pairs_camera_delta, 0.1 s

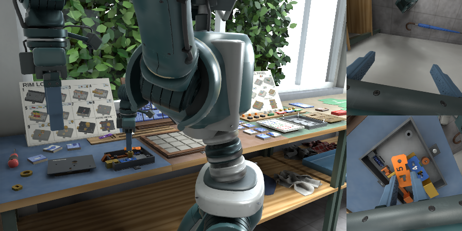R -171 118 1100, -2 97 26, 17 26 -95, 25. L -219 -1 523, -1 97 25, 43 23 -87, 110. Base. Camera 452, 2 -97 -25

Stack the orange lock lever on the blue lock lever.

R: position x=-8 y=+5 z=-20 rotation rx=+0.2 ry=-12.1 rz=-3.1 grip=-25
